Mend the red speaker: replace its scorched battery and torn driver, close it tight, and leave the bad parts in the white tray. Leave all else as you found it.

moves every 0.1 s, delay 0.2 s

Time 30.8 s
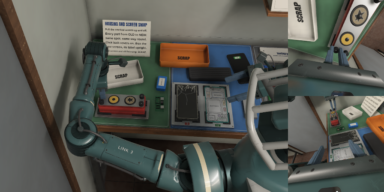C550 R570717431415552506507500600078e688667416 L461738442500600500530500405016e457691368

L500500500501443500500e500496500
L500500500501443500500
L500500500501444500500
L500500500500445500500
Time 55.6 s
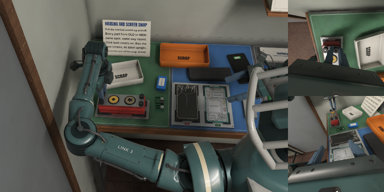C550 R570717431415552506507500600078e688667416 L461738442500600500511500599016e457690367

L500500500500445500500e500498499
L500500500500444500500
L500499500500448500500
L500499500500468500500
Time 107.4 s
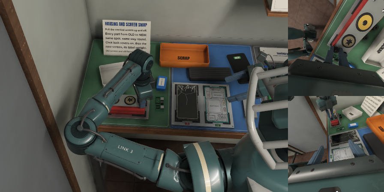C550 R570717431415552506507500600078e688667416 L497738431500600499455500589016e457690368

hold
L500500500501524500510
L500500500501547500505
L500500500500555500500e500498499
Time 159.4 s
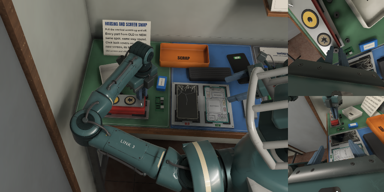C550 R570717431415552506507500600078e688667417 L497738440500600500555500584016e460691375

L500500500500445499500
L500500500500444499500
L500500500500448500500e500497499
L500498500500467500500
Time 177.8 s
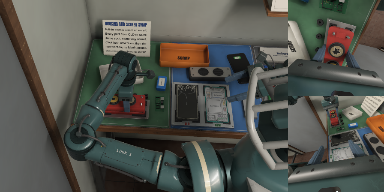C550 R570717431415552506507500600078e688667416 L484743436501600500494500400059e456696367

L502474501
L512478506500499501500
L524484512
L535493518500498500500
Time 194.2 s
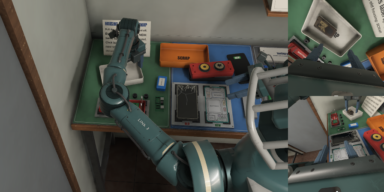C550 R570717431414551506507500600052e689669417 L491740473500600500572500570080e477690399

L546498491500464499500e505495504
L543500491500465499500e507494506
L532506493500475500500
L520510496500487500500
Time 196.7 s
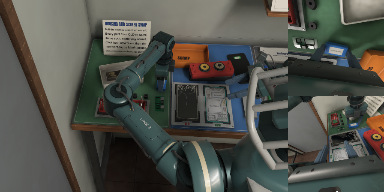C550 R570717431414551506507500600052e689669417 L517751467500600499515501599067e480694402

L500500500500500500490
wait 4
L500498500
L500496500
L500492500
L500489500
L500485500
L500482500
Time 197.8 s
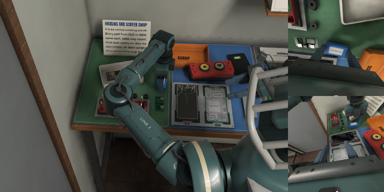C550 R570717431414551506507500600052e689669417 L517748467500600499515501599067e480693402

L500481500e501489499
L499481499500501500500e501488499
L492482495500507500500
L482484488500515500500
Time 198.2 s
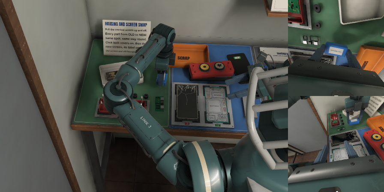C550 R570717431414551506507500600052e689669417 L516740467500600500516500599067e480689401

L470490479500528500500
L461495473500539501500
L457498470500543501500
L457498469500543500500e474503464
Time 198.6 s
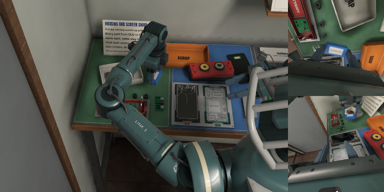C550 R570717431414551506507500600052e689669417 L504736459500600500553500585067e471688392

L456498469499543500500e477502463
L457498470499543501500
L459499471500543501500
L463500474500539500500
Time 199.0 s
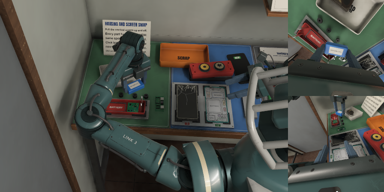C550 R570717431414551506507500600052e689669417 L485735446500600500593500536067e460690376

L473503481499527500500
R500500500 L484505489499515501500
L494504495500506501500
hold
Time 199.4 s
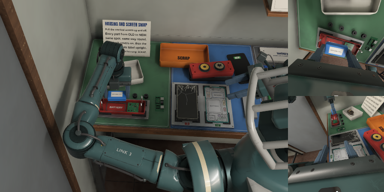C550 R570717431414551506507500600052e689669417 L473736438500600500600500495067e456693366

L500500500500500500500
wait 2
L500501500
L499504500
L499511500
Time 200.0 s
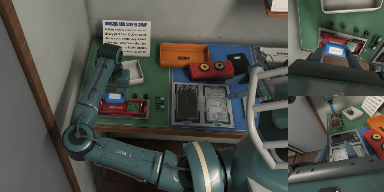C550 R570717431414551506507500600052e689669417 L473737437500600500600500494067e456693365

L500517500
L500520500
L500520500
L500515500
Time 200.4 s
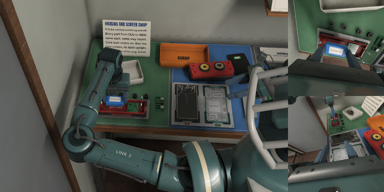C550 R570717431414551506507500600052e689669417 L473743437500600500600500494067e456695365

L500510500
L500507500
L500507500
L500509500
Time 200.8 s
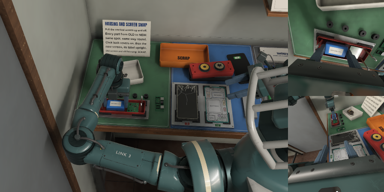C550 R570717431414551506507500600052e689669417 L473748437500600500600500494067e456696364

L500511499
hold
hold
L499505499e500496498
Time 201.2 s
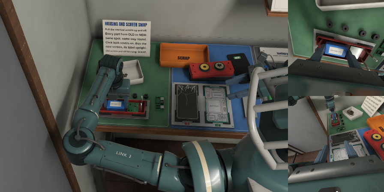C550 R570717431414551506507500600052e689669417 L473748437500600500600500494067e455697364

L499501499e500496499
L499498500
L500497500
L500496500
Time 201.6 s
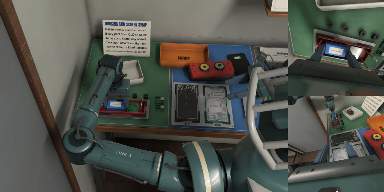C550 R570717431414551506507500600052e689669417 L473748437500600500600500494067e456696364

hold
hold
hold
L500500500
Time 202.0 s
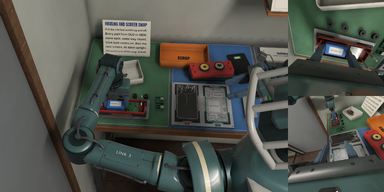C550 R570717431414551506507500600052e689669417 L473747437500600500600500494067e456696364

L500501500
L499502500
L499502500500500500510
hold
L500501500
hold
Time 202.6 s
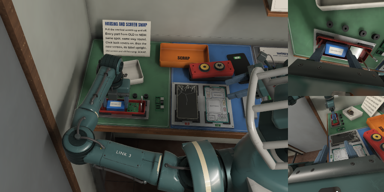C550 R570717431414551506507500600052e689669417 L473748437500600500600500494077e456696364

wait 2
L501499500
L500496500
L500492500
L500488500
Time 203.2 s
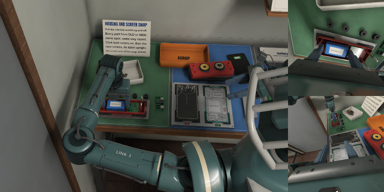C550 R570717431414551506507500600052e689669417 L473748437500600500600500494077e456696364

L500484500
L500481500
L500481499
L502480501500501500493
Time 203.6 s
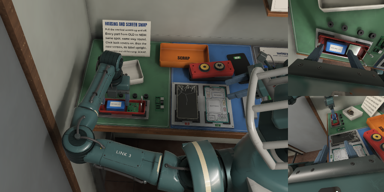C550 R570717431414551506507500600052e689669417 L473742437500600500600500494077e456694364

L511482505500504500500
L522486510500508500500
L534492515500514500500
L543498519500518500500e512492529
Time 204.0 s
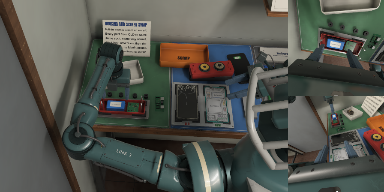C550 R570717431414551506507500600052e689669417 L476734438500600500599500490070e457692368

L547502521500519500500
L546502521500519500500
L547502520500519500500
L547501521500519500500
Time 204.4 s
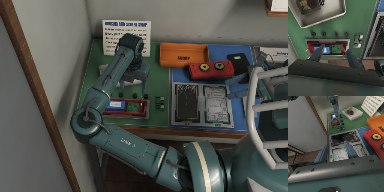C550 R570717431414551506507500600052e689669417 L494733447499600500593501464070e463689381

L547501521500519499500e525495533
L546502521500519499500
L546501521500519500500
L547502521500519500500
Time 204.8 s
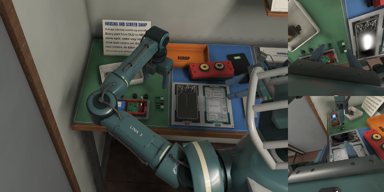C550 R570717431414551506507500600052e689669417 L515734455500600500579500439070e474688396

L547502520500519500500
L547501520501519500500e537496526
L546501521501519500500
L546501521500519500500
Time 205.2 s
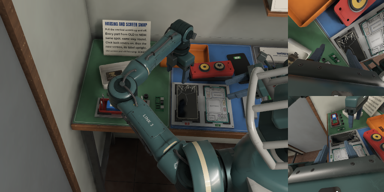C550 R570717431414551506507500600052e689669417 L535735464500600499559500419070e490687408

L546502521500518500500
L546502520501518500500
L545501519501518499500
L540501518500516500500
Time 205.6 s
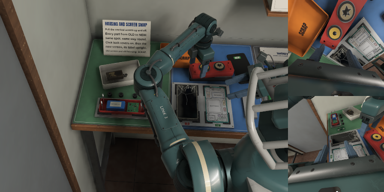C550 R570717431414551506507500600052e689669417 L556735473499600499533500406070e510688417

L530501514500512500500
L518501508501508500500
L507500504
hold
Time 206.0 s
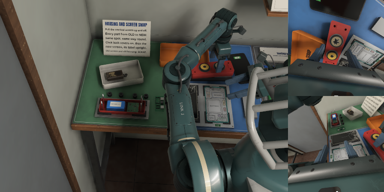C550 R570717431414551506507500600052e689669417 L571735479500600499512499401070e527689420

hold
L500500500500500500500
hold
L500500500
hold
L499503500500499500500
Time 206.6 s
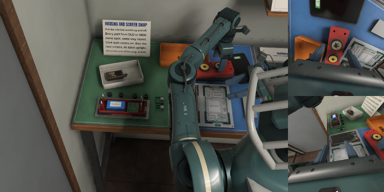C550 R570717431414551506507500600052e689669417 L572736480500600500510500401070e528689420

L500507500
L500511500e498502500
L500514500
L500514501
L500514500
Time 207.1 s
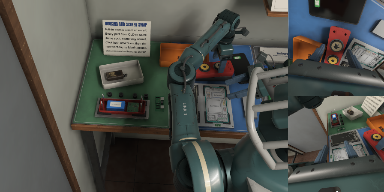C550 R570717431414551506507500600052e689669417 L572739480500600500511500401070e527690420

L500510500
L500507500
L500504500
hold
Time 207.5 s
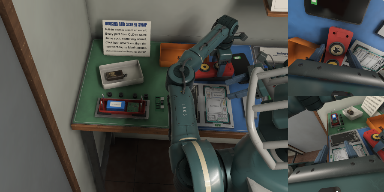C550 R570717431414551506507500600052e689669417 L572744480500600500511500401070e527693420

hold
L500499500500500499482
hold
L500500500
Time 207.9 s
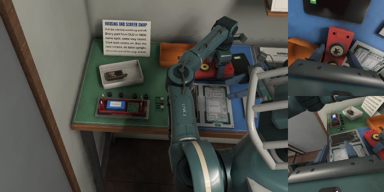C550 R570717431414551506507500600052e689669417 L572745480500600500511500401069e527693420

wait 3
L500499500500500500490
L500498500
L500494500
L500491500
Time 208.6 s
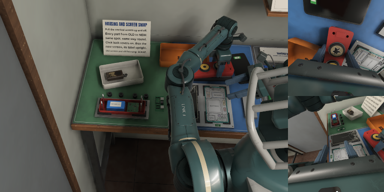C550 R570717431414551506507500600052e689669417 L572745480501600500511500401059e527693420

L500488500
L499486499
L492485496
L483485491
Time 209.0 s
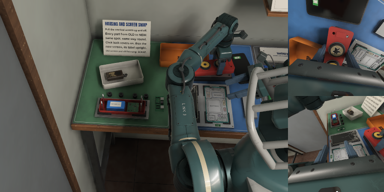C550 R570717431414551506507500600052e689669417 L572740480501600500511500401059e527691420

L470488485500501501500e462491493
L460493480500503501500e451493489
L455495477499503500500e447497484
L454496476499503500500e449501481
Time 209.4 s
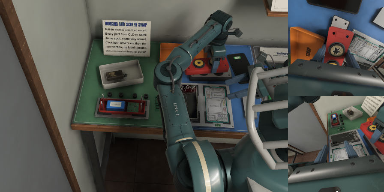C550 R570717431414551506507500600052e689669417 L560735474500600501509501400059e511688417

L455497477500503500500e454499479
L454497477500503500500
L453497476499502500500
L454497477499502500500
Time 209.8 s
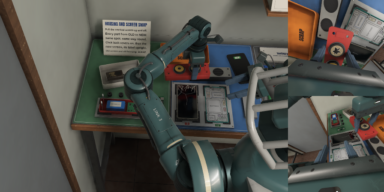C550 R570717431414551506507500600052e689669417 L540734464500600501505501400059e490688408

L455497477499503501500
L455496477500503501500
L455496477500503500500e470500467
L454497477499503500500e472500465
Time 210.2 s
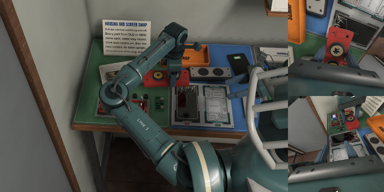C550 R570717431414551506507500600052e689669417 L520732454500600500501500400059e474689396

L454497477e476501466
L455496477500502501500
L456497477500503501500
L456498478500503500500
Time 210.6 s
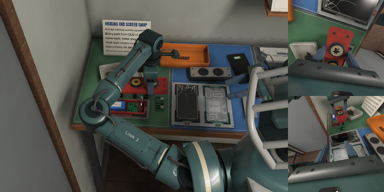C550 R570717431414551506507500600052e689669417 L500731445500600500497500400059e463690381

L466504482500502500500
L477510488
L488514494
L496514498
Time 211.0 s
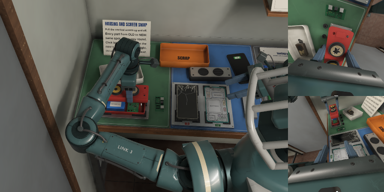C550 R570717431414551506507500600052e689669417 L485733437500600500494500400059e457693369

L500512500
L501509501
L500505501
L500503500
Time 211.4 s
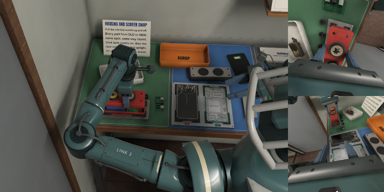C550 R570717431414551506507500600052e689669417 L484738436500600500494500400059e457695367

hold
hold
hold
hold
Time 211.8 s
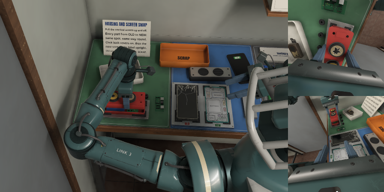C550 R570717431414551506507500600052e689669417 L484739436500600500494500400059e457695367

L500499500500501500500
L500501500
L500503500
L500505500
L500505500
L500504500
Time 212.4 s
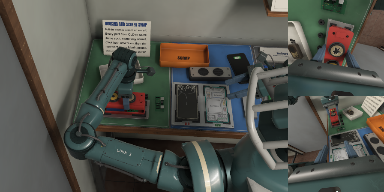C550 R570717431414551506507500600052e689669417 L484741436500600500493500400059e457696367

L500504500
L500504500
L500504500
L500504500
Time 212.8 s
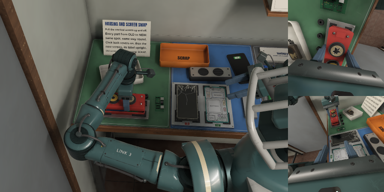C550 R570717431414551506507500600052e689669417 L484743437500600500493500400059e456696367

L500504500
L500504500
hold
hold
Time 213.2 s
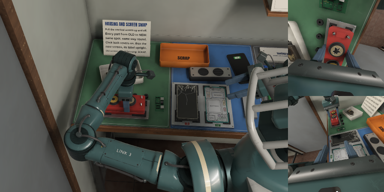C550 R570717431414551506507500600052e689669417 L484744437501600500493500400059e456697367

L500500500500500500500
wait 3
L500500500500500500510
L500500500500500500509
hold
hold
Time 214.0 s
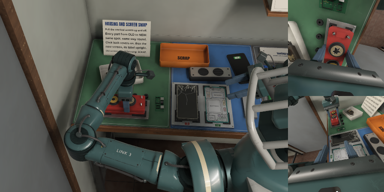C550 R570717431414551506507500600052e689669417 L484744436501600500493500400064e456697367

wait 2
L500499500
L500498500500500501500
L500494500
L500490500
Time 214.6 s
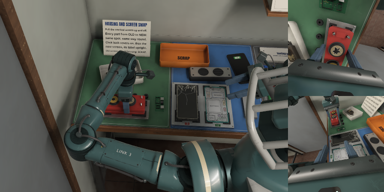C550 R570717431414551506507500600052e689669417 L484744436500600500493500400068e456697367

L500486500
L500484500500500500488
L502485500
L504488500
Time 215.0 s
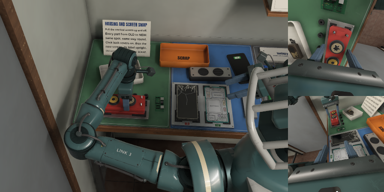C550 R570717431414551506507500600052e689669417 L484738436500600500493500400062e457695368

L505493499
L505498499
hold
hold
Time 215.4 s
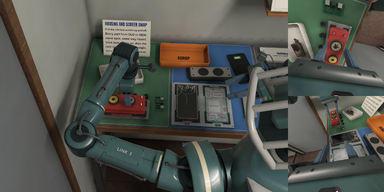C550 R570717431414551506507500600052e689669417 L486735436500600500493500400056e457694369

hold
L500504500
L500507501
L500508500
L500507500
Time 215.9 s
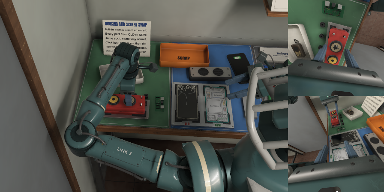C550 R570717431414551506507500600052e689669417 L486736436500600500493500400056e457695369

L500506500
L500506500
hold
hold
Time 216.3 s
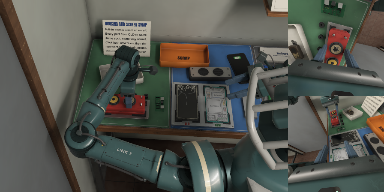C550 R570717431414551506507500600052e689669417 L486739436500600500493500400056e457696368

L500500500500500500479
hold
hold
hold
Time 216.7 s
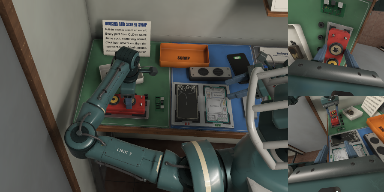C550 R570717431414551506507500600052e689669417 L486740436500600500493500400049e457696368

hold
hold
L500501500500500500491
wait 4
L500499500
L500497500
L500493500
